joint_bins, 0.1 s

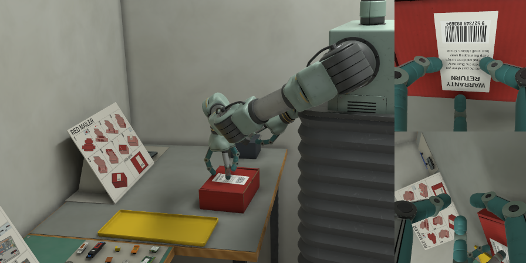R joints 3 45 -25 130 24 -84 -60, 482 -311 948, 81 -10 -58, -35 71 -61, 29, tips 0 -22 147, 20 11 147, -19 11 146. L joints 60 -7 -72 57 92 -104 37, 511 -109 877, -5 -12 -99, -59 80 -6, 60, tips 0 36 147, 30 -17 147, -38 -22 148. Torso joints 479. Base. Camera -215 1444 1520, 45 -85 -28, -89 -46 -5

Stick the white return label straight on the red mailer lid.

128 128 128 128 128 128 128 52 128 128 128 128 128 128 128 128 128 128 126 124 129 124 126 135 97 128 128 128 128 128 128 128 128 128 128 128 128 128
